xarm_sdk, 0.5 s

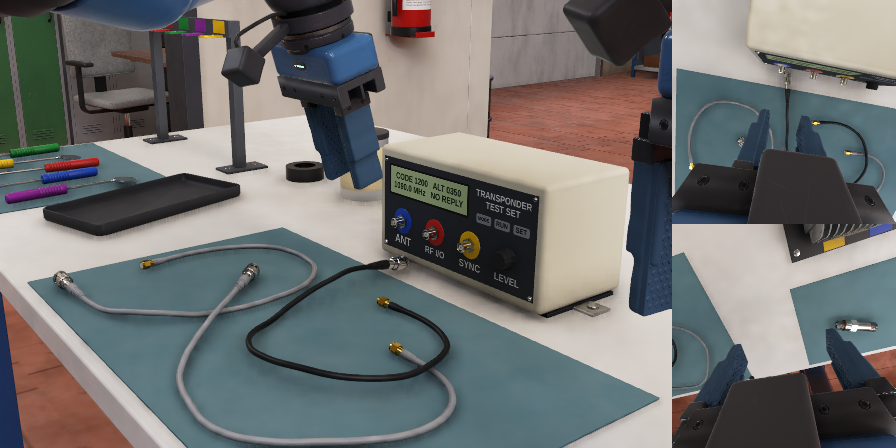R 453 83 140, 0 0 -100, 0 -100 0, 94. L 512 528 113, 28 3 -96, 10 -99 0, 34. Base. Camera 137 -112 287, 47 83 -30, 87 -49 -1
right.set_servo_cartesian([453.0, 82.6, 139.7, 180.0, 0.0, 0.0])
right.set_gripper_position(850)
left.set_servo_cartesian([512.1, 527.9, 112.8, -179.8, -16.2, 5.7])
left.set_gripper_position(305)
base.move(0.0, 0.0, 0.0)

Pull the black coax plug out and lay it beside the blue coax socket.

right.set_servo_cartesian([453.6, 82.9, 139.4, 180.0, 0.0, 0.0])
left.set_servo_cartesian([504.0, 527.8, 127.4, -180.0, -15.9, 5.7])
base.move(-0.1, 0.0, 0.0)
